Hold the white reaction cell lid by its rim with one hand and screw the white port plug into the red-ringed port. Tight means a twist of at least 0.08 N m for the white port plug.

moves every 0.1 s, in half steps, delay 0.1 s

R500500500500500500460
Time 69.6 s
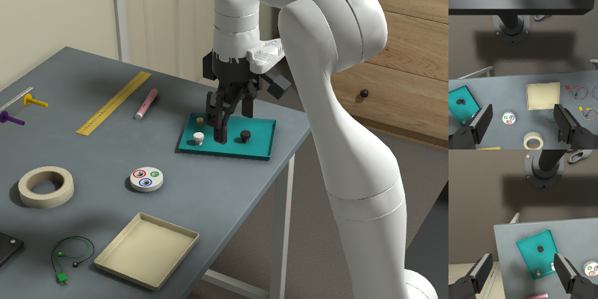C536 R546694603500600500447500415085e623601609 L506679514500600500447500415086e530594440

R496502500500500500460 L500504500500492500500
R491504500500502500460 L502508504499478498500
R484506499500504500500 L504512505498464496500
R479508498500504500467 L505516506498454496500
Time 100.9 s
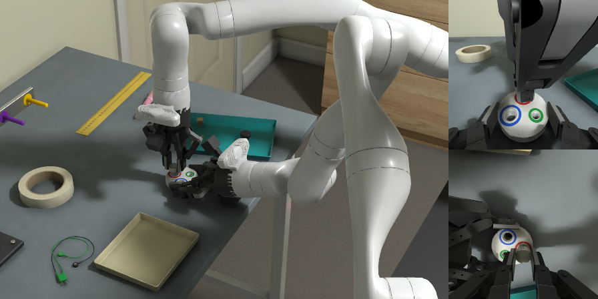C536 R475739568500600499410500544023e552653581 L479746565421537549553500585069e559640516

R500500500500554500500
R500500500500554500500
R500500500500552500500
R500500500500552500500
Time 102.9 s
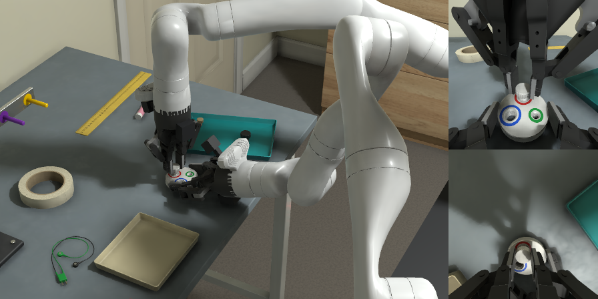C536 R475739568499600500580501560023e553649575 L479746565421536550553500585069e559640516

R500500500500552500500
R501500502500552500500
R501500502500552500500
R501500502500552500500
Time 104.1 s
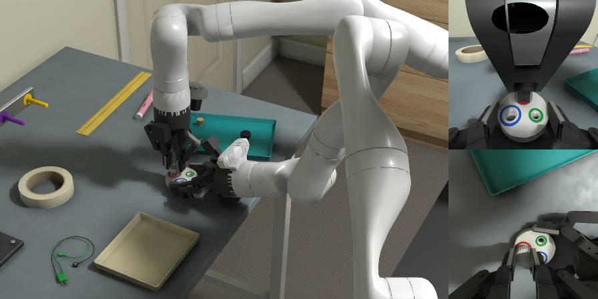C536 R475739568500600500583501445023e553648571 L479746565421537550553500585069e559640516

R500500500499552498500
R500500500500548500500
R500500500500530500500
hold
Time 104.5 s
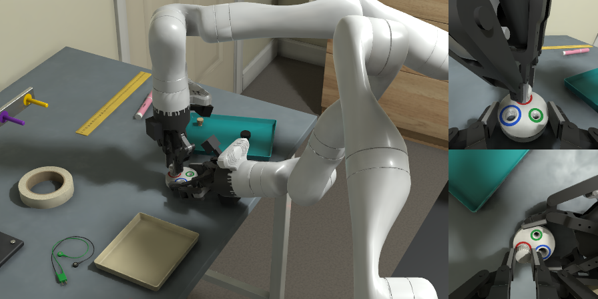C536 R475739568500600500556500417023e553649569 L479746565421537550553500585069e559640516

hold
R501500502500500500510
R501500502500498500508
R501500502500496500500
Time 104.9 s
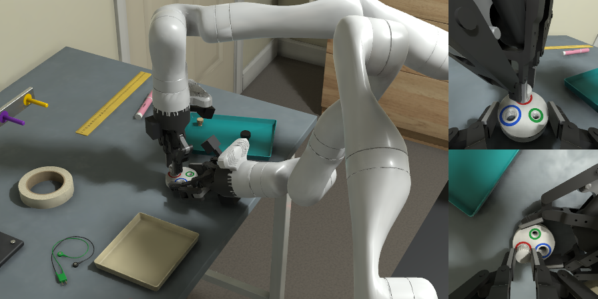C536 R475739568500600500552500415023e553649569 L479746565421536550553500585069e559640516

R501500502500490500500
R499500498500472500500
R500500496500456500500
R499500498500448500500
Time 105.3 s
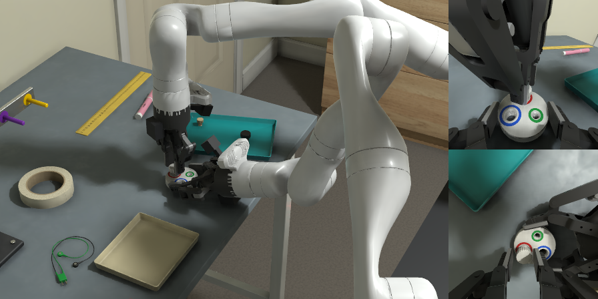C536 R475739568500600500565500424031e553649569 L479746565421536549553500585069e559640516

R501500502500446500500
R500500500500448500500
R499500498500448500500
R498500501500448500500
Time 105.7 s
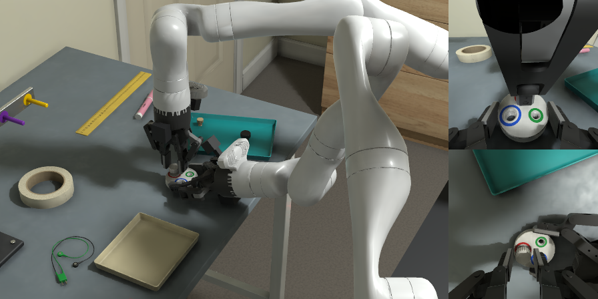C536 R475739568500600500590500456031e553649571 L479746565421536549553500585069e559640516

R501500502500448500500
R500500500500448500500
R500500500500448500500
R500500500500448500500e500502513
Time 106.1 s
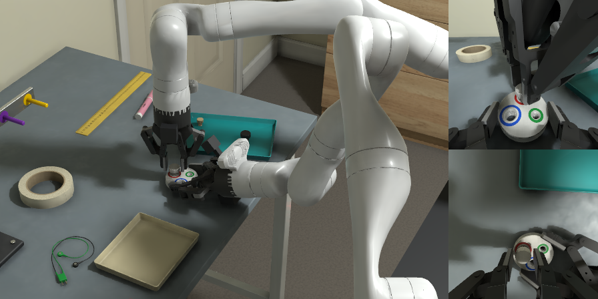C536 R475739568500600500600500500031e553649572 L479746565421536549553500585069e559640516

R500502500500448500500
R500500500500448500500
R500500500500446500500
R500500500500448500500
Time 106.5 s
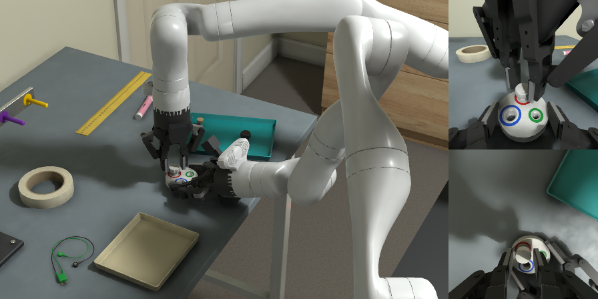C536 R475739568500600500592500540031e553649574 L479746565421536549553500585069e559640516

R500500500500448500500
R500500500500448500500
R500502500500448500500
R499502498500448500500
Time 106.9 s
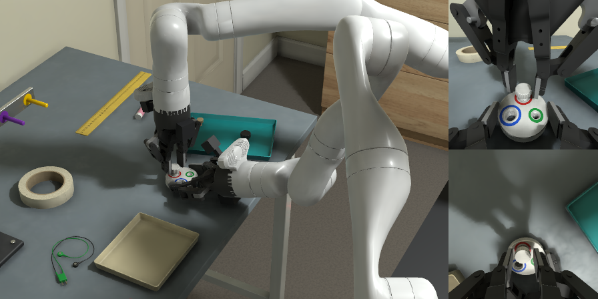C536 R475739568500600500572500569031e553650575 L479746565421536549553500585069e559640516

R500500500500448500500
R500498500500448500500
R500500500500446500500
R499500498498446501500
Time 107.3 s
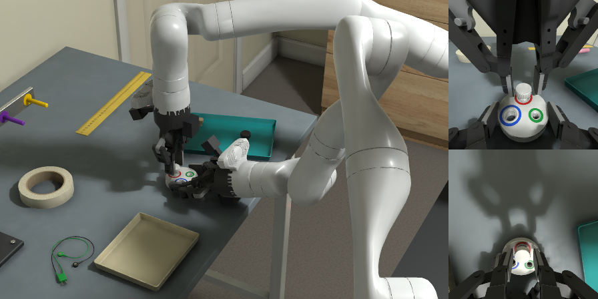C536 R475739568500600500538500592031e553650576 L479746565421536549553500585069e559640516

R501502502500448500500
R501500502501448502500
R499500498500448500500
R498498501500448500500
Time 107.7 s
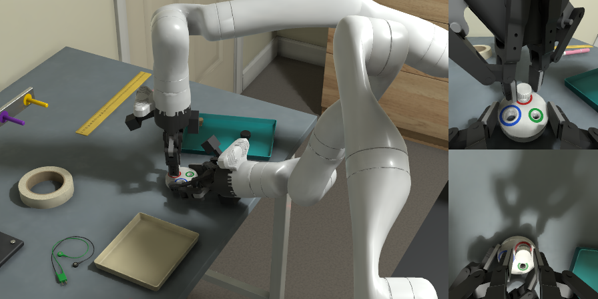C536 R475739567499600500498500600031e553650578 L479746565421536549553500585069e559640516

R500500500500448500500
R502502499500448500500
R500500500500448500500
R500500500500448500500e497508512
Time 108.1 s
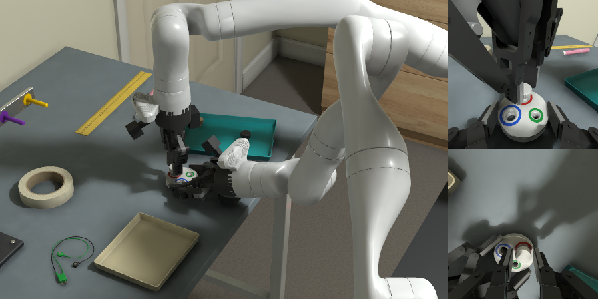C536 R475739568500600500459500591031e553651579 L479746565421536549553500585069e559640516

R500500500500448500500
R500500500500448500500
R500500500499448498500
R500500500499448498500
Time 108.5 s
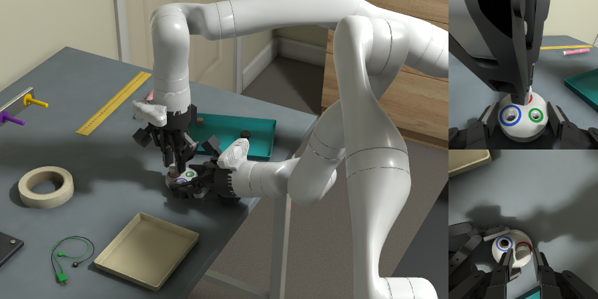C536 R475739567500600500426500567031e553652581 L479746565421536549553500585069e559640516

R500500500500448500500
R500500500500448500500
R499500503500448500500
R500502500498448501500
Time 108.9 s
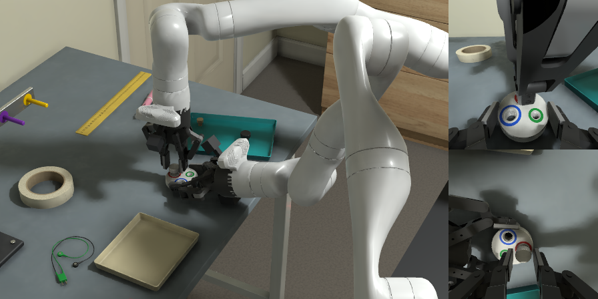C536 R475739568500600500405500533031e552653581 L479746565421536549553500585069e559640516

R500500500500446500500
R500498500500446500500
R499500498500448500500
R500502500500448500500
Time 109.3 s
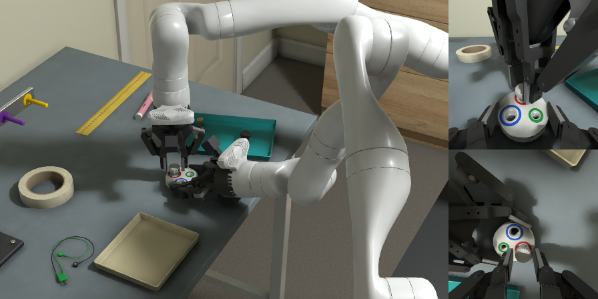C536 R475739568500600500401500487031e552654583 L479746565421536549553500585069e559640516

R500500500500452500500
R500498500500470500500
hold
hold
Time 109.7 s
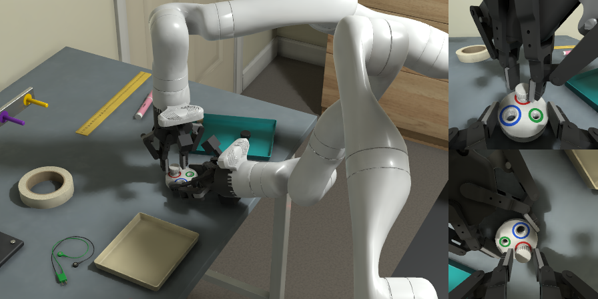C536 R475739568500600499407500464031e552654583 L479746565421536549553500585069e559640516

R500502500500502500488
hold
R500500500500504500500
R500498500500510500500
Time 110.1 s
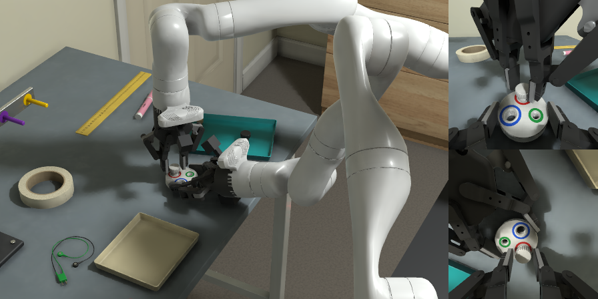C536 R475739568500600499406500465031e552654583 L479746565421536549553500585069e559640516

R500498500500528500500
R500500500500546500500
R500500500500552500492
R500500500500552500500
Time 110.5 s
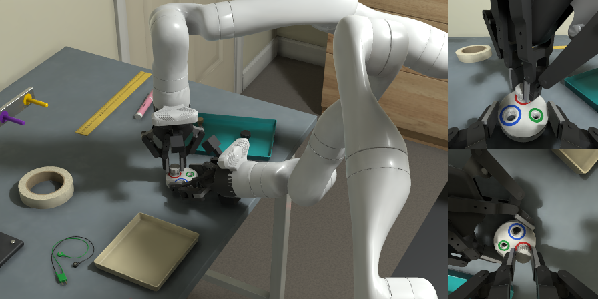C536 R475739568500600499401500489023e552654583 L479746565421537549553500585069e559640516

R500500500500552500500
R500500500500552500500
R500500500500554500500
R500500500500554500500e500500500
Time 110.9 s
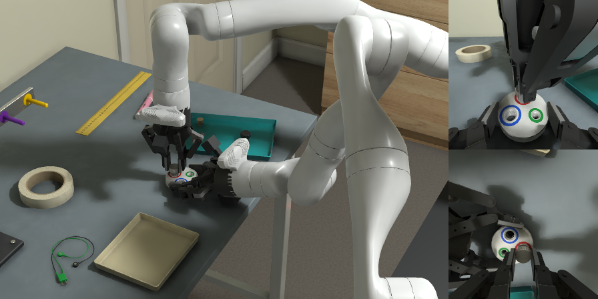C536 R475739568500600499404500530023e552653582 L479746565421537549553500585069e559640516

R500500500500552500500e500502500
R500500500500552500500
R500500500500552500500
R500500500500552500500
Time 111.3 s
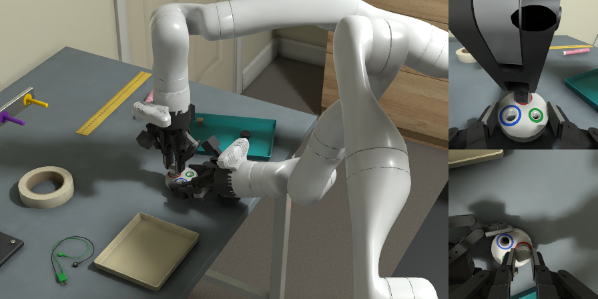C536 R475739568500600499424500565023e552653581 L479746565421537549553500585069e559640516

R500500500500552500500
R500500500500552500500
R500500500500552500500
R500500500500554500500
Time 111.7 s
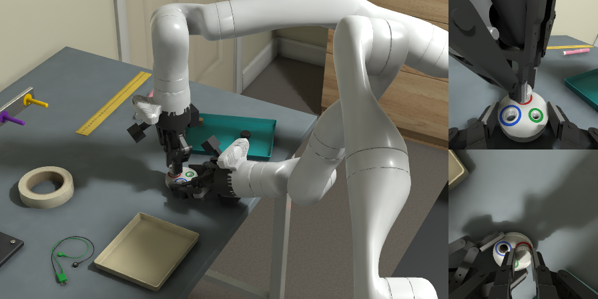C536 R475739568500600500456500590023e553652580 L479746565421537549553500585069e559640516

R500500500500554500500
R500500500500552500500
R500500500500552500500
R500500500500552500500
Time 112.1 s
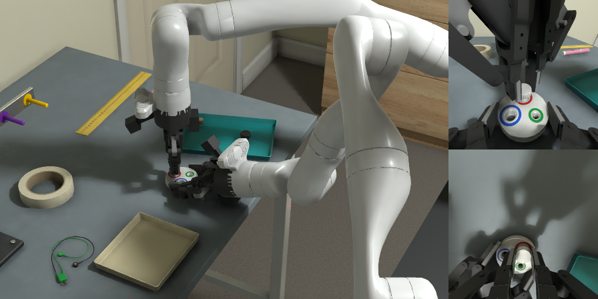C536 R475739568499600500501500600023e553650578 L479746565421537549553500585069e559640516

R500500500500552500500
R500500500500552500500
R500500500500552500500
R500500500500552500500
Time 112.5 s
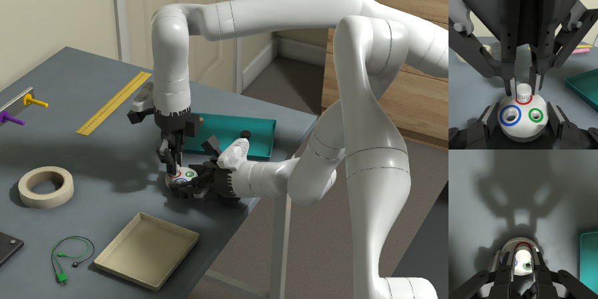C536 R475739567499600500536500593023e553650577 L479746565421537549553500585069e559640516

R500500500500554500500
R500500500500554500500e500500500
R500500500500552500500
R500500500500552500500
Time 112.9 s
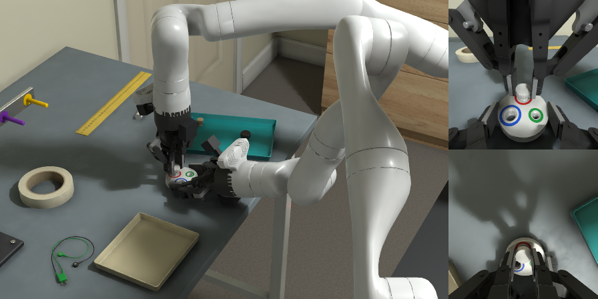C536 R475739567499600500570500571023e553649576 L479746565421536549553500585069e559640516

R498500501500552500500
R498500501500552500500
R501500502500552500500
R501500502500552500500
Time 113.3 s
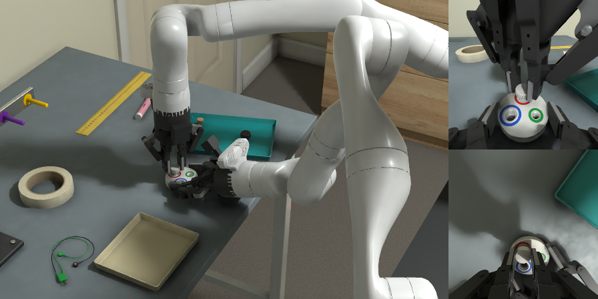C536 R475739567500600500593500538023e553650574 L479746565421536549553500585069e559640516

R500500500500554500500
R500500500500554500500
R500500500500552500500
R500500500500552500500
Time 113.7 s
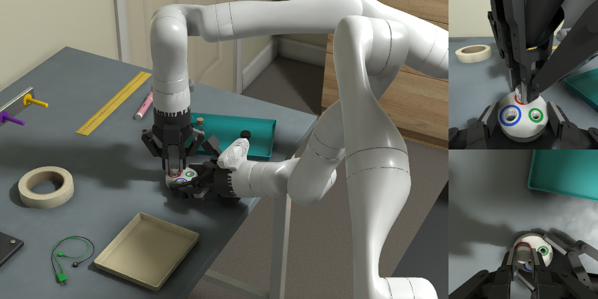C536 R475740568500600500600500497023e553649573 L479746565421536550553500585069e559640516

R500500500500552500500
R500500500500552500500
R500500500500552500500
R500500500500552500500
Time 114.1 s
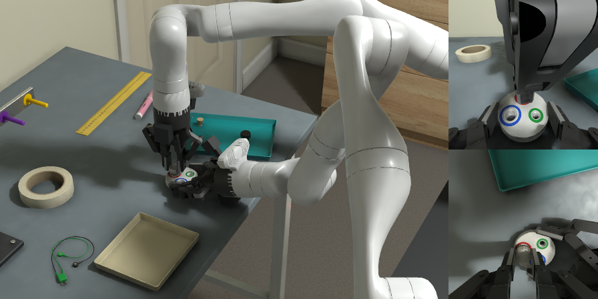C536 R475740568500600500591500458023e553649571 L479746565421536550553500585069e559640516

R500500500500552500500
R501500502500552500500
R501500502500552500500
R500500500500550500500
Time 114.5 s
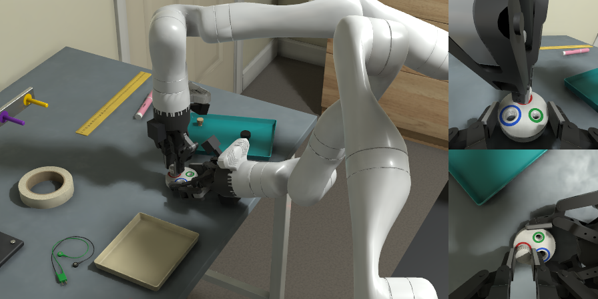C536 R475740568500600500567500426023e553649570 L479746565421536550553500585069e559640516

R500500500500530500500
hold
hold
R500498500500500500510
R501498502500498500508
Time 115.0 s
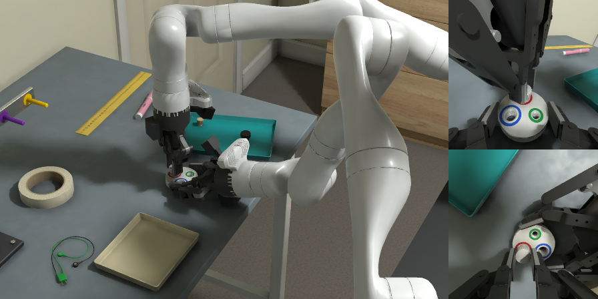C536 R475740567500600500552500415023e553649569 L479746565421536549553500585069e559640516

R501498502500496500500
R501498502500490500500
R500498500500474500500
R500500500500456500500
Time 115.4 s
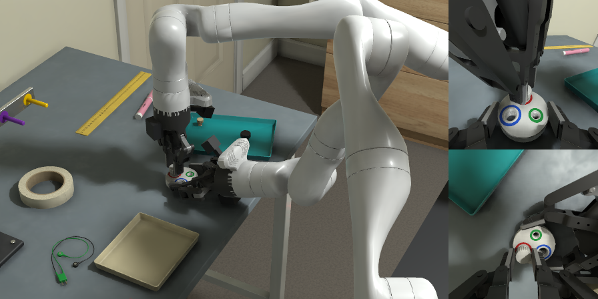C536 R475739568500600500561500421031e553649569 L479746565421537549553500585069e559640516

R499502498500448500500
R500502500500446500500
R500500500500446500500e500502513
R499500498500448500500
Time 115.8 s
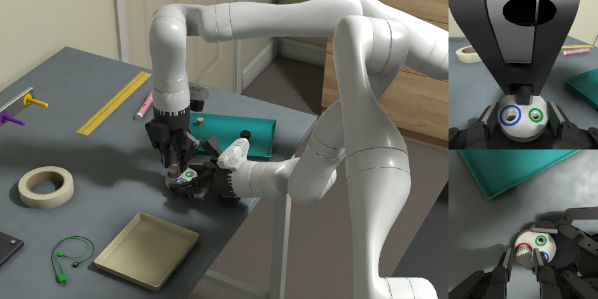C536 R475739568500600500585500447031e553649570 L479746565421537549553500585069e559640516

R500502500500448500500
R500502500500448500500
R500500500500448500500
R500500500500448500500
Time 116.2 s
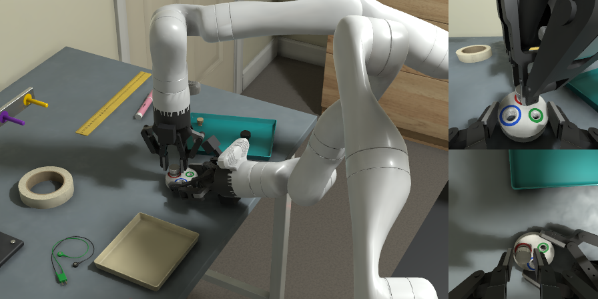C536 R475739568500600500599500485031e553649572 L479746565421537549553500585069e559640516

R500500500500448500500
R500502500500448500500
R499500498500448500500
R500500500500448500500
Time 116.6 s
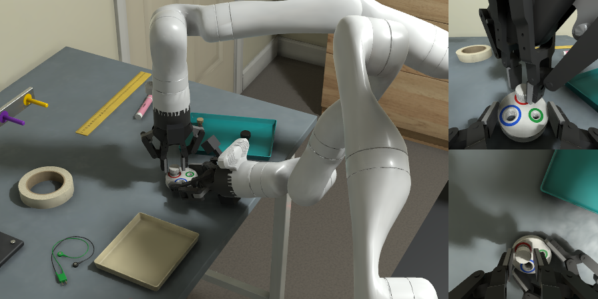C536 R475739568500600500597500525031e553650573 L479746565421537549553500585069e559640516

R500500500501448502500
R501500502500448500500
R500498500500446500500
R499500503500448500500
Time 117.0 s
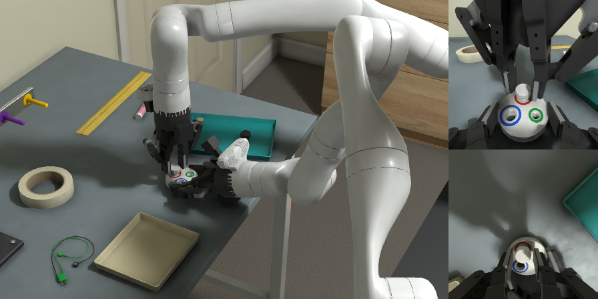C536 R475739568500600500579500562031e553650575 L479746565421537549553500585069e559640516

R500502500500448500500
R500500500500448500500
R499500498500448500500
R499500498500448500500
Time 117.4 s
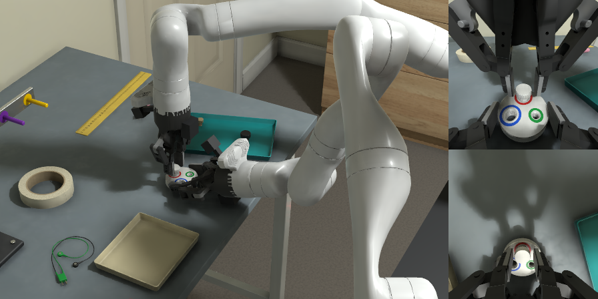C536 R475739568500600500548500588031e553650576 L479746565421537549553500585069e559640516

R500502500500448500500
R501500502498448501500
R500500500498446501500e500504515
R500498500500448500500e500506513
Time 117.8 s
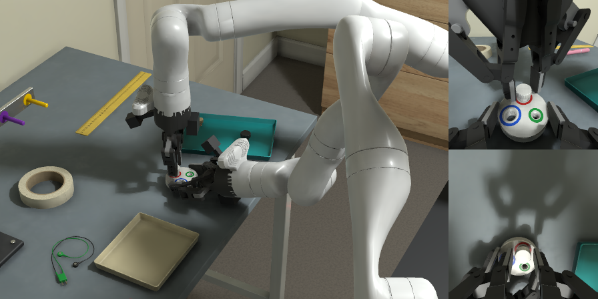C536 R475740568499600500509500600031e553650577 L479746565421537549553500585069e559640516

R500500500500448500500
R500500500500448500500
R500500500500448500500
R499500498500448500500
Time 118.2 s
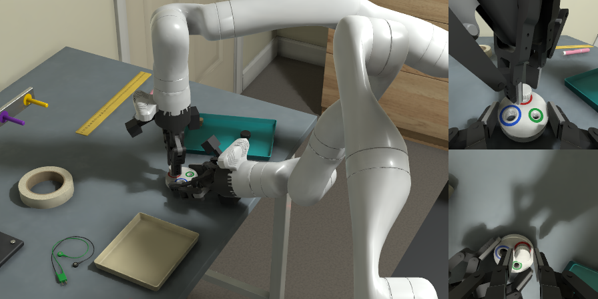C536 R475739568500600500469500595031e553651580 L479746565421537549553500585069e559640516

R498500501500448500500
R500500500500448500500
R500502500500448500500
R501502502500448500500
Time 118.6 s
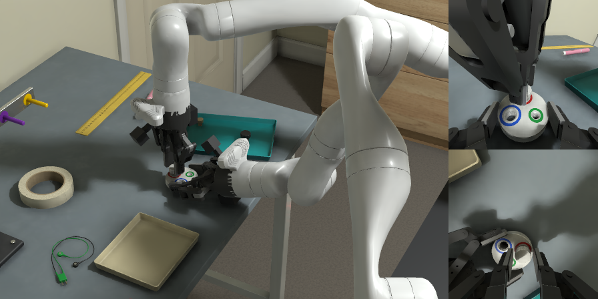C536 R475739567500600500434500575031e553652580 L479746565421537549553500585069e559640516

R501500502500448500500
R500500500500448500500
R499500498499446498500
R500502500499446498500
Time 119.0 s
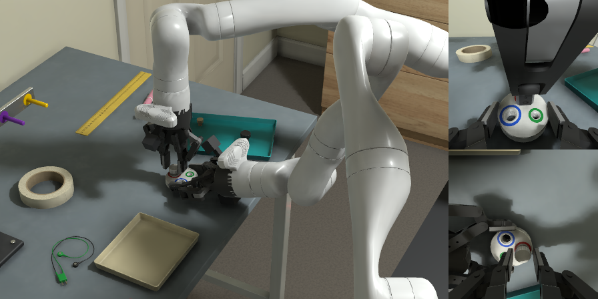C536 R475739568500600499407500537031e552653581 L479746565421537549553500585069e559640516

R500500500500448500500
R500498500500448500500
R500498500500448500500
R500502500500448500500
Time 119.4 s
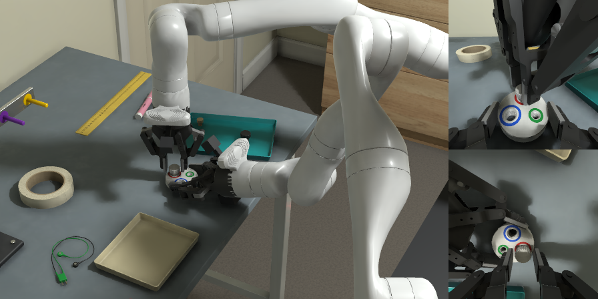C536 R475739568500600499400500502031e552654582 L479746565421537549553500585069e559640516

R502502499500448500500
R500500500500452500500
R499498503500470500500
R500500500
